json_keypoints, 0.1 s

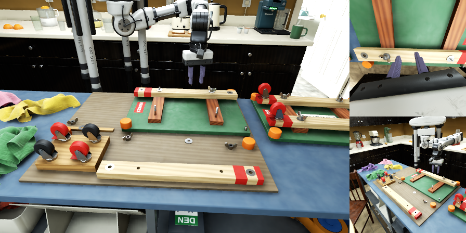R 669 123 930, 0 1 -100, -35 -94 -1, 35. Base. Camera 1288 -400 1263, -70 47 -54, 55 83 2
{"arm": {"points": [668.4, 122.6, 1050.4, 678.4, 149.4, 930.6, 658.9, 97.6, 930.2]}, "base": [0.0, 0.0, 0.000]}

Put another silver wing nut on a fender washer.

{"arm": {"points": [652.9, 69.1, 1050.4, 664.4, 94.1, 930.3, 641.3, 43.8, 930.4]}}
